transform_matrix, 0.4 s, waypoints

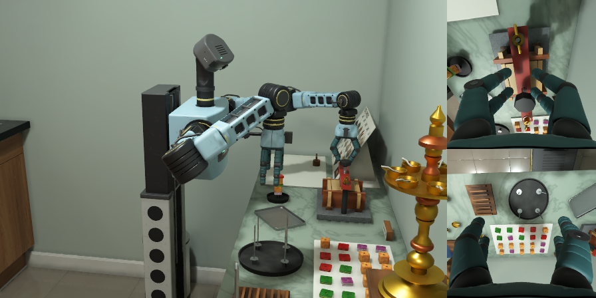R 319 -328 295, 0 0 -100, 0 100 0, 112, tips 19 -66 131, 19 66 131, -19 66 131, -19 -66 131. L 544 209 188, 0 0 -100, 99 -10 0, 30, tips 18 23 131, 19 -23 131, -19 -22 131, -19 23 131. Base. Camera 441 -1689 776, -18 94 -29, 98 19 0
right matrix: -1.000 0.000 -0.002 0.319 0.000 1.000 0.002 -0.328 0.002 0.002 -1.000 0.295; gripper: 0.112; thumb: 0.019 -0.066 0.131; index: 0.019 0.066 0.131; middle: -0.019 0.066 0.131; ring: -0.019 -0.066 0.131
left matrix: 0.102 0.995 0.002 0.544 0.995 -0.102 0.004 0.209 0.004 0.002 -1.000 0.188; gripper: 0.030; thumb: 0.018 0.023 0.131; index: 0.019 -0.023 0.131; middle: -0.019 -0.022 0.131; ring: -0.019 0.023 0.131
base: 0.000 0.000 0.000

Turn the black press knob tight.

right matrix: -1.000 0.000 -0.002 0.320 0.000 1.000 0.001 -0.327 0.002 0.001 -1.000 0.295
left matrix: 0.101 0.995 -0.003 0.535 0.995 -0.101 0.002 0.171 0.002 -0.003 -1.000 0.186; gripper: 0.031; middle: -0.019 -0.024 0.131; ring: -0.019 0.024 0.131
